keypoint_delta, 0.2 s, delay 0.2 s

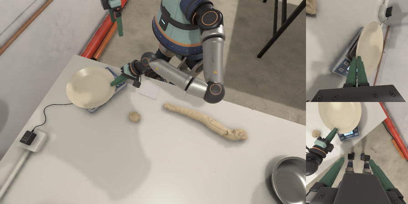R -130 563 630, 0 100 0, -44 0 90, 80. L -155 757 461, -72 69 -10, -68 -72 -12, 2. Camera 835, 4 90 44, 100 -4 0

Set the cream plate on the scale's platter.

R500500500 L501510500501503500495496499
